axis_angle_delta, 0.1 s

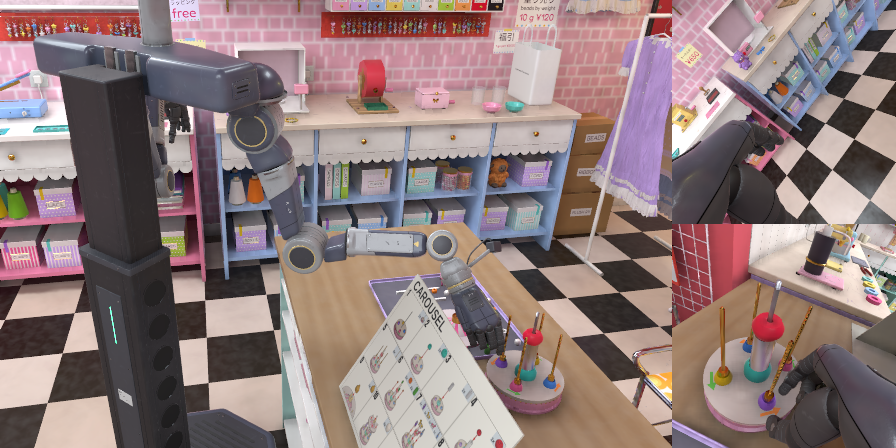R 222 -727 82, 23 -27 -93, -69 -72 4, 14, tips 15 27 124, 15 68 125, 6 44 72, -10 41 65, -21 39 59. L 410 368 290, 0 0 -100, -92 -39 1, 96, tips 15 12 123, 21 -106 124, 4 -106 125, -13 -107 122, -28 -104 102. Base. Camera -823 -962 858, 76 47 -44, 53 -85 3

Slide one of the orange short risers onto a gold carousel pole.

right position: 1.9 3.1 1.6; rotation: -0.16 -0.44 0.88 1.5; gripper: 1.4; thumb: 0.0 0.0 0.0; index: 0.0 -0.1 0.0; middle: 0.0 0.0 0.1; ring: 0.0 -0.1 0.1; little: 0.0 0.0 0.0
left position: 0.0 0.1 0.0; rotation: -0.74 0.67 -0.03 0.1
base: 0.0 0.0 0.0
